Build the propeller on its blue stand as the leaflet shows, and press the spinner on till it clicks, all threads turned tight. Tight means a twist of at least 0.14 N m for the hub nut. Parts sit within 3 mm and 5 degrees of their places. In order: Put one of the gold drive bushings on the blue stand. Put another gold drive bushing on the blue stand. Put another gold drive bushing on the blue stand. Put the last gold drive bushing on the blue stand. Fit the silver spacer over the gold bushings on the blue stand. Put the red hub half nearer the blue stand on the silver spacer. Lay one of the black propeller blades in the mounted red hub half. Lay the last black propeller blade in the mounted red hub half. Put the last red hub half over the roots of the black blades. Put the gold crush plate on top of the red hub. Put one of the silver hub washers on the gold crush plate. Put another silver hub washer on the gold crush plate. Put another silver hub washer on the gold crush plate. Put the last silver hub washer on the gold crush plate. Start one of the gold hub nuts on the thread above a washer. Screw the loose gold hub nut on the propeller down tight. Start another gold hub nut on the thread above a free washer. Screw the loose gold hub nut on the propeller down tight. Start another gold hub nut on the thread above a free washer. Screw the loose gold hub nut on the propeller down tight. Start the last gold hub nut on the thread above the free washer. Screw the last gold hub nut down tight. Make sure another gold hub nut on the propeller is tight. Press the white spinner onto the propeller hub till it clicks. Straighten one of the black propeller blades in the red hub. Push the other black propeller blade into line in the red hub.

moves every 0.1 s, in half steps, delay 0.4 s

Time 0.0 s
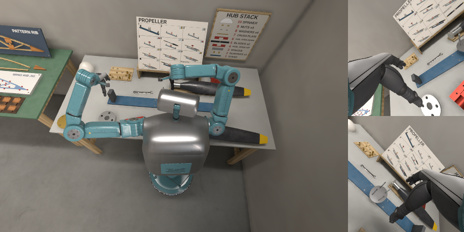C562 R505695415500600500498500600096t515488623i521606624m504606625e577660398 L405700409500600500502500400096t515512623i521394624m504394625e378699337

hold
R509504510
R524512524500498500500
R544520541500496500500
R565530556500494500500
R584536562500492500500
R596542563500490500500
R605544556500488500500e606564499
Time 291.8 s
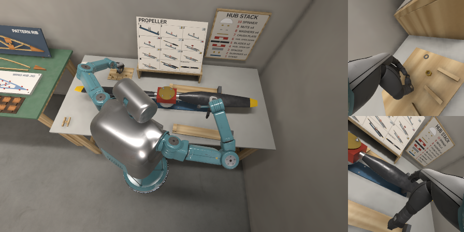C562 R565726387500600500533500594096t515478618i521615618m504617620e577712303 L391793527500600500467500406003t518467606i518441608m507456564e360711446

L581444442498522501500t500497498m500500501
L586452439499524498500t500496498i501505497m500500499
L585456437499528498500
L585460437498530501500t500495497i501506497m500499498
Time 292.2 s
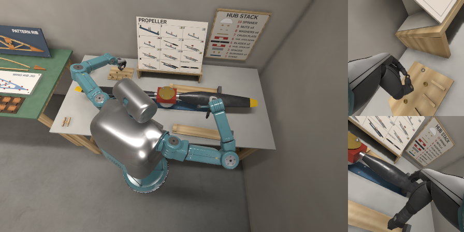C562 R565726387500600500533500594096t515478618i521615618m504617620e577712303 L401777521500600501457500410004t518467606i518441608m507455565e354707441

L587462434498530501500
L588464432498532499500e515484514
L586468432498532499500e522482518
L585470430500532500500t500496498i501505498e527482521
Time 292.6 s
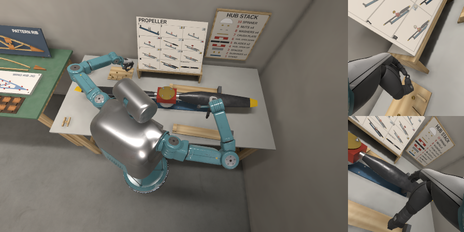C562 R565726387500600500533500594096t515478618i521615618m504617620e577712303 L419767508500600501441500419004t518467607i518441608m507455564e352705440

L585472428500534500500
L585472428498534499500t500497498i501504498
L584474426498534499500
L584474426500534500500
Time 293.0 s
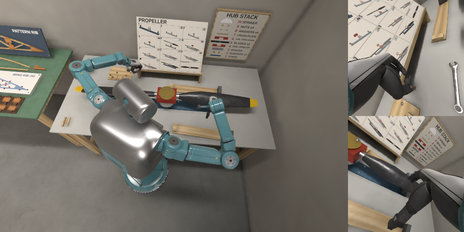C562 R565726387500600500533500594096t515478618i521615618m504617620e577712303 L438759493500600500424500435004t518467607i518441608m507455563e355703443

L582476425500534500500t500499499i500503498m500501502e554476527
L582478425498532501500e558472526
L582478425499530498500m500501503e564476525
L583480423499530498500e570480523
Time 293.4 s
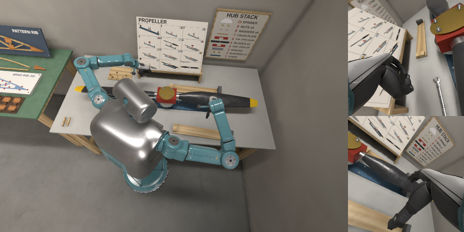C562 R565726387500600500533500594096t515478618i521615618m504617620e577712303 L456753477500600500410500457004t518467606i518441608m507455563e363699448

L581482421500528500500e579478520
L580486419500526500500e584482516
L580488419499524498500e587484511
L578494420498522499500e585482506
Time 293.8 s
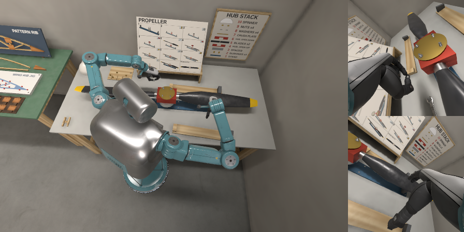C562 R565726387500600500533500594096t515478618i521615618m504617620e577712303 L474748461500600500402500479003t518467607i518441608m507456566e376694454

L574500421498518499500
L559510432499514498500
L541522454500510500500t500498499
L522522477
